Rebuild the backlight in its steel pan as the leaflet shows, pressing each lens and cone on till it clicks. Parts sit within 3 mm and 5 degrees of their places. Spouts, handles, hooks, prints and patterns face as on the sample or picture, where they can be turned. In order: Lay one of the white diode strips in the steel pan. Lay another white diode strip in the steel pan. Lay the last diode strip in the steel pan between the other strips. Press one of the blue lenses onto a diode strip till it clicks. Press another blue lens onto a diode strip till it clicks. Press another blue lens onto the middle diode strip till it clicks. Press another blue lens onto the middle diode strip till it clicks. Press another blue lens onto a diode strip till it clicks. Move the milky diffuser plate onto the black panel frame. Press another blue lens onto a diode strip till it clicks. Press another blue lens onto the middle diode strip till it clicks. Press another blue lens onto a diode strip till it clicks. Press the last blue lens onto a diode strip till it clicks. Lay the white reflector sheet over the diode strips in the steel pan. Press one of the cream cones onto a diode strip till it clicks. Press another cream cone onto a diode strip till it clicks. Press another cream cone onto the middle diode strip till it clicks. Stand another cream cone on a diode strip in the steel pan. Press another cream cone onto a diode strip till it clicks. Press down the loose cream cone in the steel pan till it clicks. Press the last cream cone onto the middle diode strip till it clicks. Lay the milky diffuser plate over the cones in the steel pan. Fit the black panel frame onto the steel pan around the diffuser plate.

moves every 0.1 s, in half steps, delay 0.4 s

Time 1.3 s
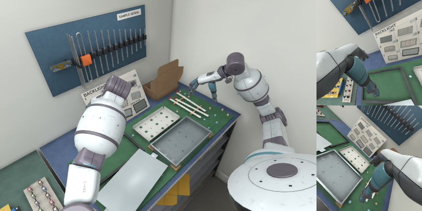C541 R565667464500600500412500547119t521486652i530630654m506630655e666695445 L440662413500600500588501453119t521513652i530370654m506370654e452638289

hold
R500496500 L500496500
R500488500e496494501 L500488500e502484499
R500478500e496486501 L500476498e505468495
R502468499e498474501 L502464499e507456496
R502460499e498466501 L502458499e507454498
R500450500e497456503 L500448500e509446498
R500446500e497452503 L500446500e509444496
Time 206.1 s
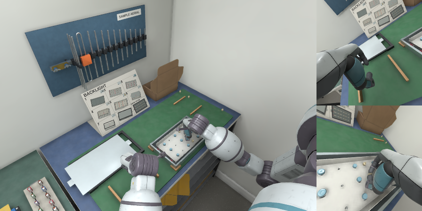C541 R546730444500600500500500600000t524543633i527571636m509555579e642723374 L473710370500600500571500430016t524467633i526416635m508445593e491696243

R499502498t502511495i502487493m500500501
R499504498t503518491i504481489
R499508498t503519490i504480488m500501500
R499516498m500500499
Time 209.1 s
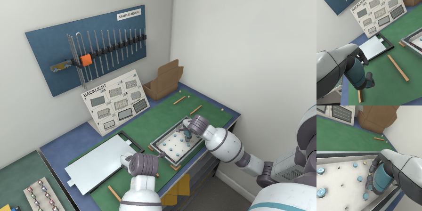C541 R546731444500600500500500600004t524541633i526576635m509554591e643723373 L472710370500600500571500430016t524467633i526416635m508445593e490696243

R542460537500492500500e532488539
R563474555500490500500e552486533
R575490564498488500500e568484527
R578500567500486500500e576482525
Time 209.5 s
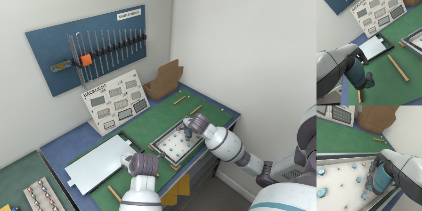C541 R547727444500600500500500600007t524539633i526578635m509554592e642723374 L472710370500600500571500430016t524467633i526416635m508445593e490696243

R579502565500486500500e579482523
R579502565500488500500e577480521
R578500567500488500500
R578500567500488500500
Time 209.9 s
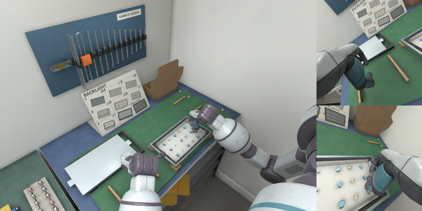C541 R559721454500600500492500600007t525539633i526578635m509554593e652720381 L472710370500600500571500430016t524467633i526416635m508445593e491696242

R578502567500488500500
R578500567502486500500
R578500567502486500500
R580502567500488500500
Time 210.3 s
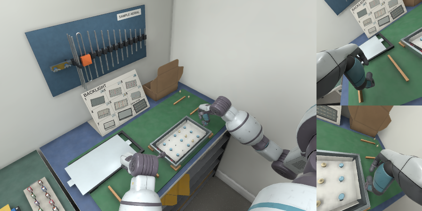C541 R576721469501600500482500598007t525539633i526578635m509554593e668715387 L472710370500600500571500430016t524467633i526416635m508445593e490696243

R578502567500488502500
R579502565500488500500
R577500564502488500500
R570502558502488500500
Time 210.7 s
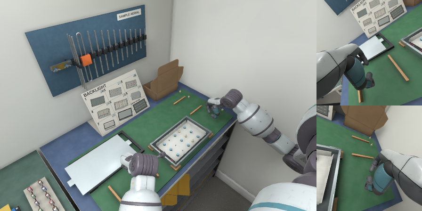C541 R593721484501600500472500596007t525539633i526578635m509554593e683709390 L472710370500600500571500430016t524467633i526416635m508445593e491696242

R561508552500490500500
R546512538500494500500
R529514524500496500500
R514508512
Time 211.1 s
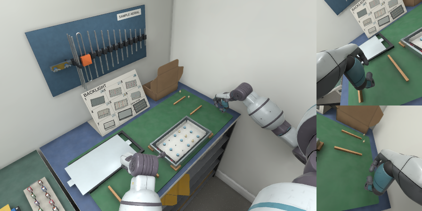C541 R610721499500600500463500593007t525539633i526578635m509554593e694702394 L472710370500600500571500430016t524467633i526416635m508445593e491696242

hold
hold
hold
hold
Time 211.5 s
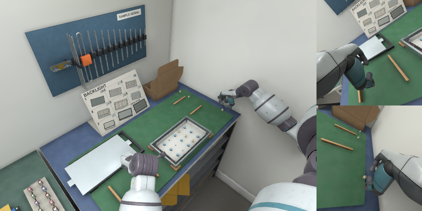C541 R620723507500600499457501591007t525539633i526578635m509554593e699697396 L473710370500600500571500430016t524467633i526416635m508445593e491696242

hold
R493516494
R486532490
R487538493
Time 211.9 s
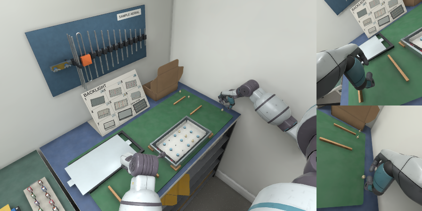C541 R621723508500600500457500590007t525539633i526578635m509554593e699697396 L472710370500600500571500430016t524467633i526416635m508445593e491696243

R494532499
R498530500
R500526500
R500516498
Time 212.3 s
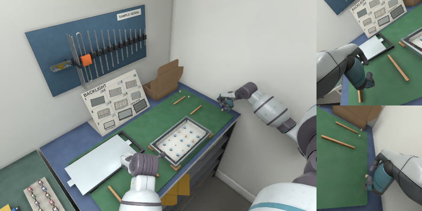C541 R619728506500600499457501590007t525539633i526578635m509554593e698698395 L473710370500600500571500430016t524467633i526416635m508445593e491696243

hold
Rt499500501i499501502
Rt499499501
hold
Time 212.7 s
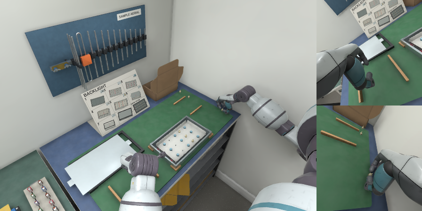C541 R618733507500600500457500590007t525539632i527577634m509554593e697700393 L472710370500600500571500430016t524467633i526416635m508445593e491696243

R502506500i499500502
R502502500i499500503
R502500500t500499501
R502498500
R504498501i499501502
Rt500501500
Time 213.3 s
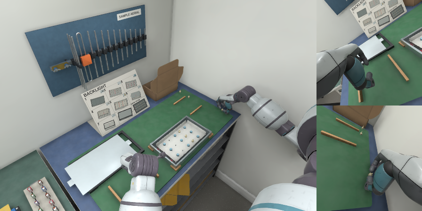C541 R618733506500600500458500591007t524539633i526578634m509554593e697700393 L473710369500600500571500430016t524467633i526416635m508445593e491696242

Ri500501500
R500502500t500502499i500496499
Rt500505500i501493499
Rt500505500
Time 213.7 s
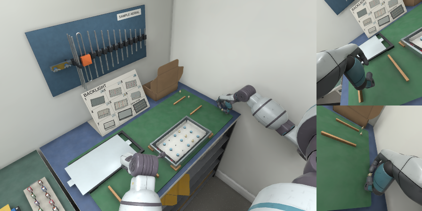C541 R619732507500600500457500590008t524538634i526577637m509554593e697700394 L472710369500600500571500430016t524467633i526416635m508445593e491696243

Rt500504500i501494499
Rt500500499i500498499
Rt501503497i501495497m500500497
Rt501506496i501493496m500499496
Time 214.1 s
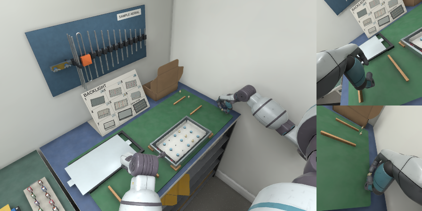C541 R619732507500600500457500590004t524540633i527574636m509554593e698700394 L472710370500600500571500430016t524467633i526416635m508445593e491696243

Rt501507496m500499496
R500498500t501508497i501492497m500500496
R500484500m500500496
R497466497m500500496
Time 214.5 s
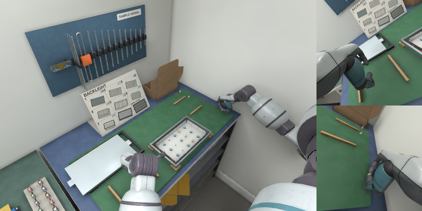C541 R619732507500600500457500590001t524542633i527571635m509554592e697700394 L472710370500600500571500430016t524467633i526416635m508445593e491696243

R482452483500502500500m500500496
R463448466
R441464448500504500500m500500496
R427484435500506500500
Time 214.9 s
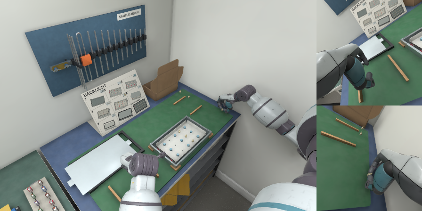C541 R619731507500600500457500590000t524543632i527570636m509554587e698699394 L472710370500600500571500430016t524467633i526416635m508445593e491696243

R421498429500506500500
R418498430500506500500m500501498
R417500428498508500500
R419502429498508500500
